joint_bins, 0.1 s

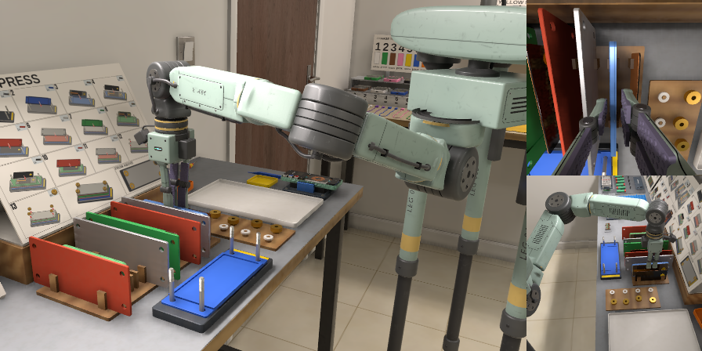R joints -13 111 87 94 69 91 -21, 649 -308 939, 0 0 -100, -87 -49 0, 18. Torso joints 616. Base. Camera 1034 572 1306, -54 -78 -31, -83 56 3

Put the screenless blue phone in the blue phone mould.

128 128 129 128 129 127 128 38 128 128 128 128
